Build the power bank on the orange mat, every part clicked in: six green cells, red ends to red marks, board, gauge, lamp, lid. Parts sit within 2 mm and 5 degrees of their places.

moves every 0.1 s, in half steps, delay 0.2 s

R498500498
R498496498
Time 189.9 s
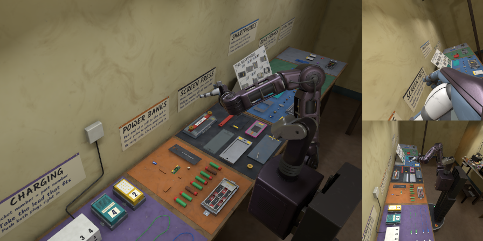C540 R527658493429541558563500577081t513490603i518589604m503590605r489590602l476588586e605621456

R498490498e500490500
R498480498e500480500
R498468498e500468500
R498460498e500460500
R498450498e502454500
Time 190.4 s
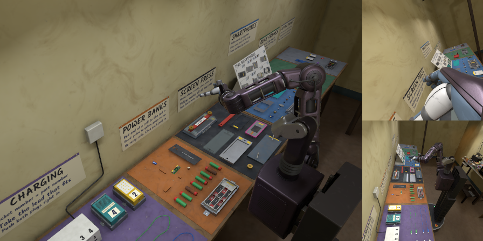C540 R527657493429541558563500577081t513490603i518589604m503590605r489590602l476588586e605619455

R498442498e504452498
R498442496e504452498
R498448496e502452500
R498454498e500452500
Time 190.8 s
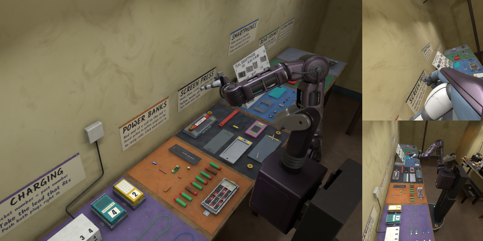C540 R527646493429541558563500577081t513490603i518589604m503590605r489590602l476588586e605609455

R498454498e500452500
R498452498e500452500
R498454496e500452500
R498452498e500452500
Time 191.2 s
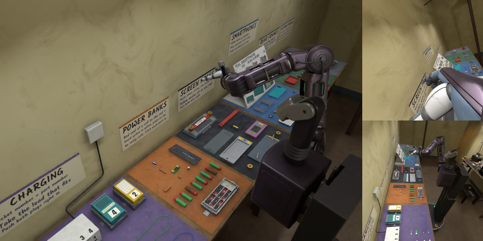C540 R527637493429541558563500577081t513490603i518589604m503590605r489590602l476588586e605600455

R498454498e500452500
R498450498e500452500
R498454498e500452500
R498452498e500452500
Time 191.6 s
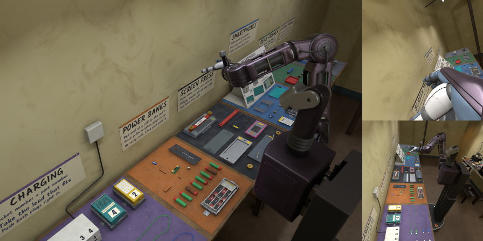C540 R527629493429541558563500577081t513490603i518589604m503590605r489590602l476588586e605593455

R498454498e500452500
R498452498e500452500
R498452498e500452500
R498452496e500452500
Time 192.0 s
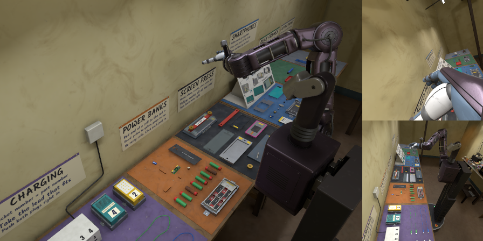C540 R527620493429541558563500577081t513490603i518589604m503590605r489590602l476588586e605584455

R498454496e500454500
R498452498e500454500
R498452498e500454500
R498452498e500454500
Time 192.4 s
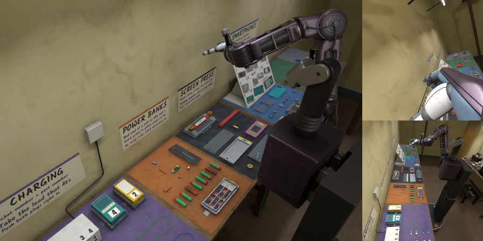C540 R527611493429541558563500577081t513490603i518589604m503590605r489590602l476588586e605575455

R498454498e500454500
R498454498e500454500
R498458498e498454502
R498464496e496454502
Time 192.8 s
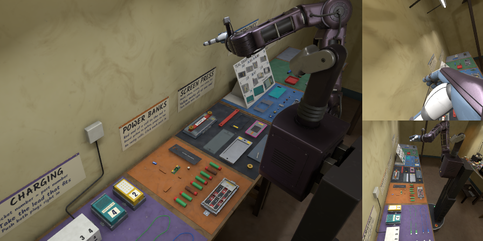C540 R527601493429541558563500577081t513490603i518589604m503590605r489590602l476588586e605564455

R498476496e496464502
R498486498e496480500
hold
hold
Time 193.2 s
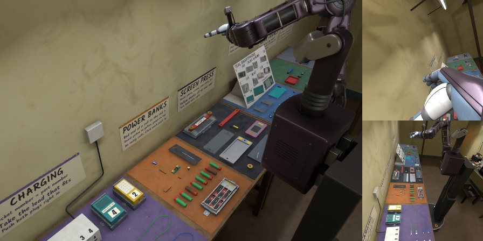C540 R527595493429541558563500577081t513490603i518589604m503590605r489590602l476588586e605558455

hold
hold
B500500501
B500501507
B500502519
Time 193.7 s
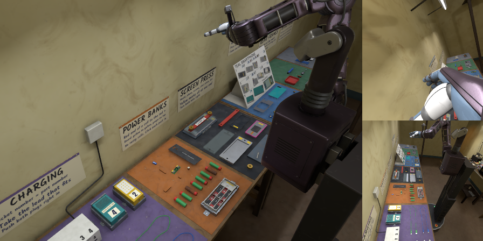C540 R527595493429541558563500577081t513490603i518589604m503590605r489590602l476588586e605557455

B501504533
B501505545
B501506555
B501507565
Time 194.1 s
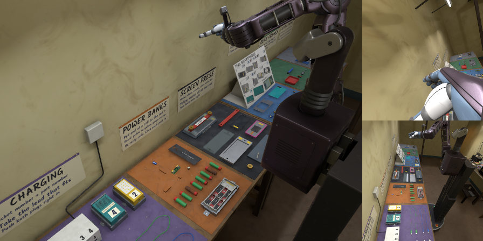C540 R518595487425541552557500582081t513490603i518589604m503590605r489590602l476588586e598557456

B501508572
B501509577
B501509581
B501509581
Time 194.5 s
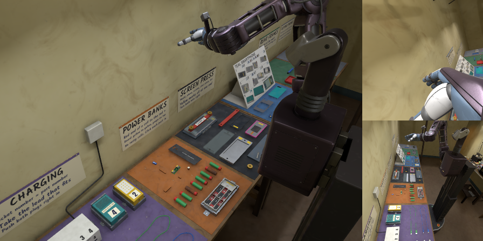C540 R496595469416541536539500592081t513490603i518589604m503590605r489590602l476588586e581557454

B501509578
B501509575
B501508569
B500507561
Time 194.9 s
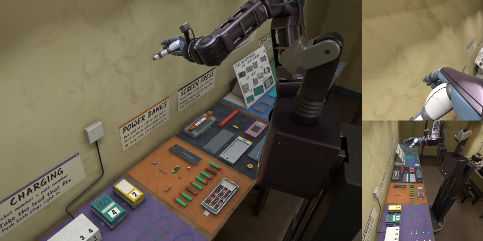C540 R477595443410541516518500598081t513490603i518589604m503590605r489590602l476588586e563557448

B500505551
B500504539
B501503526
B501502513
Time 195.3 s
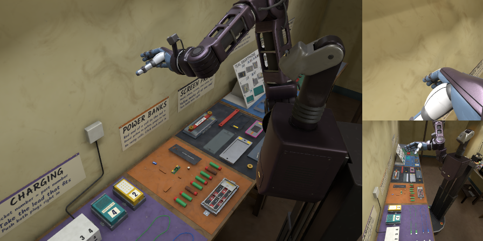C540 R468595425409541503504500600081t513490603i518589604m503590605r489590602l476588586e554557443

hold
hold
hold
hold
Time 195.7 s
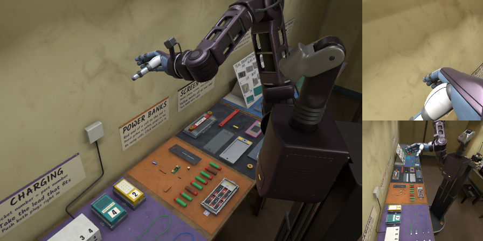C540 R466595421409541500500500600081t513490603i518589604m503590605r489590602l476588586e550557441

hold
hold
hold
Ri499500500m500492500r500497501
Ri497500500m500471494r500480500l501490505
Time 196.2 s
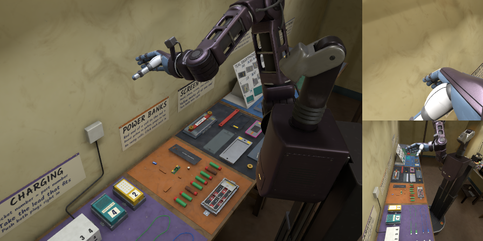C540 R466595421409541500500500600081t513490603i518589604m503590605r489590602l476588586e550557441

Ri496500500m501453476r501451484l504464503
Ri496500500m502457464r502449462l506447484
Rm502475467r502466456l505456462
Rm501492481r501489470l502480462
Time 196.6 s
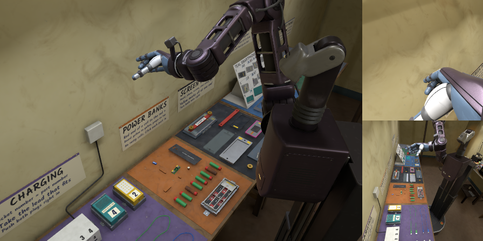C540 R467595421409541500500500600065t513490603i514589604m504544585r490544588l480553589e550557441

Rm500498492l501497479
Rm500499495r500500498l500501493
Rm500500496r500500498
R498504496498500498500l500500498
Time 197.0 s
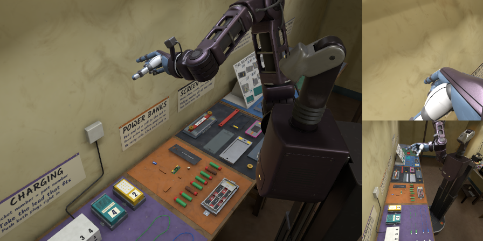C540 R467595421409541500500500600060t513489603i513588604m505536565r491533559l482532552e550557441

R498512494496498496500
R495524492493496491500r500500498
R493538491489494487500
R491552487483494481500
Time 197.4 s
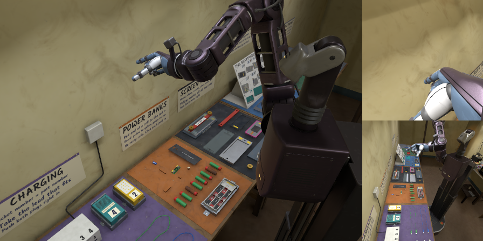C540 R466596420409542499499502600060t513489603i513588604m505537562r491533557l482532551e550557441

R493564485480492476500
R494574479476490472500
R496586476470488468500
R500592470465486465500
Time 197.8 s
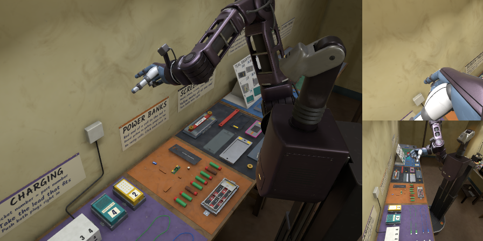C540 R465609418417555488495515599060t513489603i513588604m505537562r491533556l482532550e544561446

R505600466461486461500
R511602461457486459500e450556552
R519602455451488458500e450566554
R526600450445488456500e451574558
